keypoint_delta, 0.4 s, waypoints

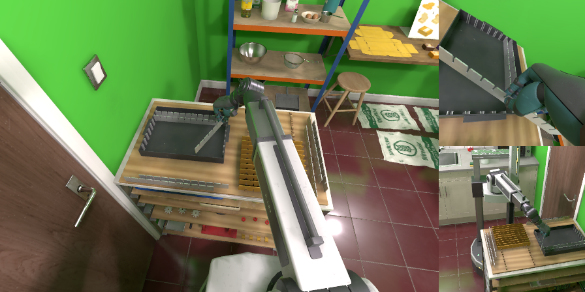R 12 669 640, 1 100 0, -82 1 57, 0, tips 15 41 122, 24 54 121, 6 54 123, -8 28 64, -17 31 56. Base. Head 10 53. Camera 1669, 0 80 60, 100 0 0

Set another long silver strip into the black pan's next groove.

R439499518497500489506500509t502515493i498493497m500493497r500500498l500500501
